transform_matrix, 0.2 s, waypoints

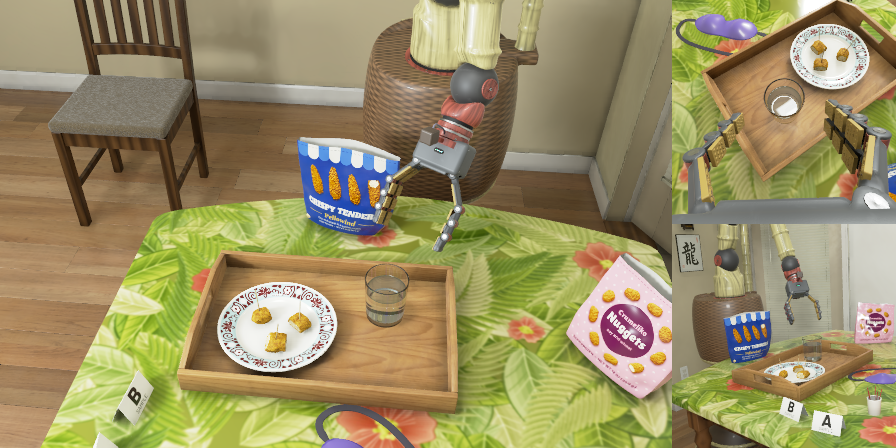R 590 -61 920, 53 -34 -78, -53 -85 0, 108. Camera 1512 -92 1696, -77 -8 -64, -11 99 0
matrix: 0.660 -0.534 0.528 0.590 -0.416 -0.845 -0.336 -0.061 0.626 0.002 -0.780 0.920; gripper: 0.108

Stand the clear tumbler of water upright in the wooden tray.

matrix: 0.661 -0.542 0.520 0.582 -0.424 -0.840 -0.338 -0.057 0.620 0.003 -0.785 0.942
